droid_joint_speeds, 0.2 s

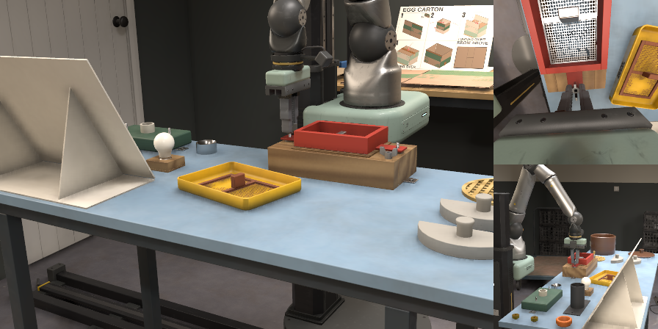R joints 104 17 10 129 -5 35 -90, 7 -380 88, 0 0 -100, 0 -100 0, 13. Torso joints 480. Base. Camera 646 -1536 385, -52 81 -28, 84 53 -4

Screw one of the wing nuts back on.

[-0.04, 0.06, -0.05, 0.01, 0.00, -0.07, 0.13, 1.00, 0.000, 0.000, 0.000, 0.00]
